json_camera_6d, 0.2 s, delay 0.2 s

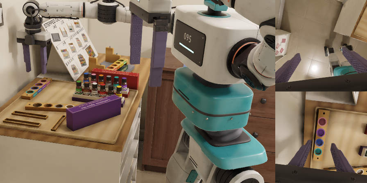R -431 -93 1441, -5 91 41, 98 13 -17, 60. L 15 -50 759, -6 91 41, -31 -41 86, 128. Base. Camera 631, 6 -91 -41
{"right": {"position": [-0.431, -0.093, 1.441], "rotation": [0.207, -0.394, 0.896, 0.977, 0.132, -0.167], "gripper": 0.060}, "left": {"position": [0.015, -0.050, 0.759], "rotation": [-0.950, 0.074, -0.304, -0.307, -0.406, 0.861], "gripper": 0.128}, "base": [0.000, 0.000, 0.000]}

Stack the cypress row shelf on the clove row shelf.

{"right": {"position": [-0.433, -0.082, 1.450], "rotation": [0.197, -0.394, 0.898, 0.979, 0.132, -0.157], "gripper": 0.060}, "left": {"position": [0.015, -0.050, 0.759], "rotation": [-0.950, 0.074, -0.304, -0.307, -0.406, 0.861], "gripper": 0.128}, "base": [0.000, 0.000, 0.000]}
